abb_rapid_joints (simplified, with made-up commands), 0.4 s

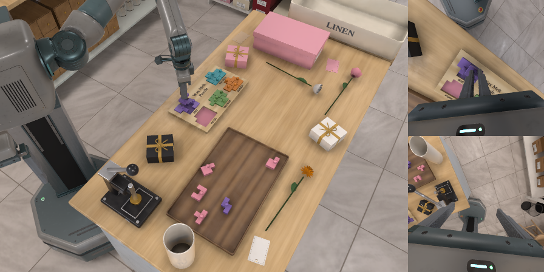R joints 119 15 -85 93 -61 100 -99, 520 1 402, 0 0 -100, 0 -100 0, 128. L joints 59 129 -92 134 85 -57 -99, 145 599 62, 0 0 -100, -96 26 0, 12. Torso joints 766. Base. Camera 1048 244 1142, -51 25 -82, 45 89 0
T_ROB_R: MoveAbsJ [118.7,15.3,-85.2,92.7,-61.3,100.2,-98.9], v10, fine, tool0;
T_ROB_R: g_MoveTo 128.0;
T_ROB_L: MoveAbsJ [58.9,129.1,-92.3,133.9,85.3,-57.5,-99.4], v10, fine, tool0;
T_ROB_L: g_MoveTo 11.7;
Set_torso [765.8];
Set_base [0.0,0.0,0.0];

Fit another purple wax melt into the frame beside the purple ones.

T_ROB_L: MoveAbsJ [58.9,128.6,-93.1,133.7,84.6,-56.9,-99.3], v10, fine, tool0;
T_ROB_L: g_MoveTo 6.8;
Set_base [-0.1,0.0,0.0];
